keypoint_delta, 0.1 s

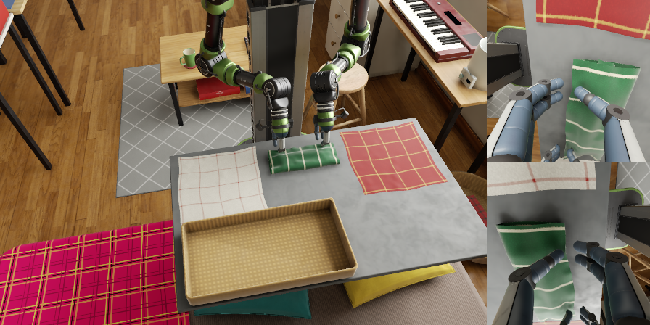R 78 1079 950, 0 100 3, -14 -3 99, 15, tips 0 -16 145, 12 16 146, -12 16 147. L 240 1079 976, 0 100 3, 14 3 -99, 16, tips 0 17 145, 12 -16 147, -12 -16 147. Base. Camera 1115, -4 78 63, 100 5 0

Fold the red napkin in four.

R496512522501501501501501501t500499500i500501500m500500500 L497512522500500505501501496t500500500i500500500m500500500 B500500500
